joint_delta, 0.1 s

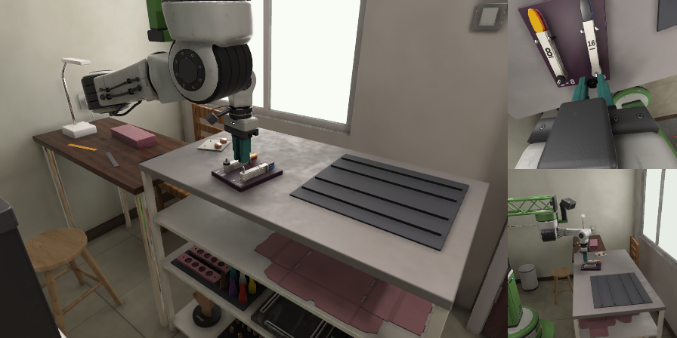R joints -96 76 96 131 -75 -94 -23, 583 153 938, 0 0 -100, -19 -98 0, 20. Torso joints 438. Base. Camera -81 -412 1321, 71 56 -44, 61 -79 -1

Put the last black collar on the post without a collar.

R502491512509512501487495 B500500500
